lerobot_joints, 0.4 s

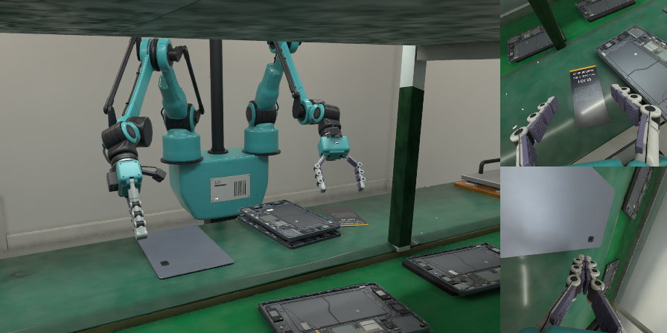R joints 31 49 130 28 53 51, 744 -497 57, 70 1 -71, 71 -3 70, 0. L joints -5 35 139 13 49 -19, 711 79 74, 63 -22 -74, -33 -94 0, 100. Torso joints 24. Camera 1630 -668 403, -87 43 -22, 44 90 0
{"right_j1.pos": 31.1, "right_j2.pos": 49.4, "right_j3.pos": 129.5, "right_j4.pos": 27.7, "right_j5.pos": 53.3, "right_j6.pos": 50.9, "right_grip.pos": 0, "left_j1.pos": -4.6, "left_j2.pos": 34.8, "left_j3.pos": 138.7, "left_j4.pos": 12.9, "left_j5.pos": 49.2, "left_j6.pos": -19.4, "left_grip.pos": 86, "t1.pos": 23.5}

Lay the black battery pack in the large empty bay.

{"right_j1.pos": 31.6, "right_j2.pos": 50.2, "right_j3.pos": 129.0, "right_j4.pos": 27.8, "right_j5.pos": 52.8, "right_j6.pos": 48.8, "right_grip.pos": 0, "left_j1.pos": -4.7, "left_j2.pos": 34.9, "left_j3.pos": 138.8, "left_j4.pos": 12.9, "left_j5.pos": 49.2, "left_j6.pos": -19.4, "left_grip.pos": 86, "t1.pos": 23.6}
